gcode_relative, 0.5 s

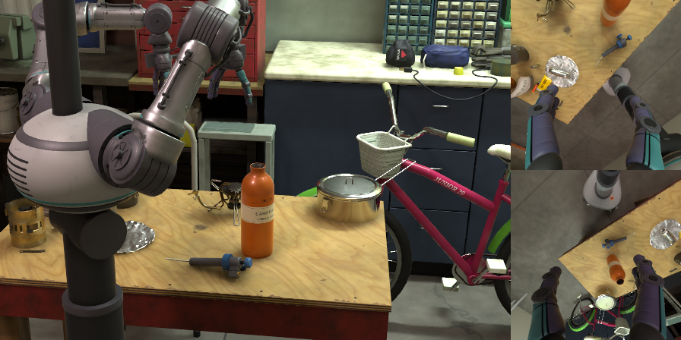R 322 -10 477, 0 0 -100, -30 95 0, 79, tips 0 -45 98, 8 45 98, -8 45 98. L 328 246 423, 5 -4 -100, -18 -98 3, 78, tips 0 44 98, 8 -45 98, -8 -45 98. Camera -551 -1204 892, 58 73 -36, 79 -61 1

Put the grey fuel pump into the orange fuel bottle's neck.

T1 G91 G1 X-4.4 Y-20.8 Z-21.7 A0.1 B0.1 C20.6 S77.6
T1 M100 (thumb) 0.0 -3.4 -2.2
T1 M100 (index) 0.0 4.2 -2.7
T1 M100 (middle) 0.0 4.2 -2.7
T2 G91 G1 X12.1 Y-23.5 Z-65.6 A-2.1 B-3.9 C-12.6 S73.6
T2 M100 (thumb) 0.0 2.3 -2.3
T2 M100 (index) 0.0 -1.2 -2.3
T2 M100 (middle) 0.0 -1.2 -2.3
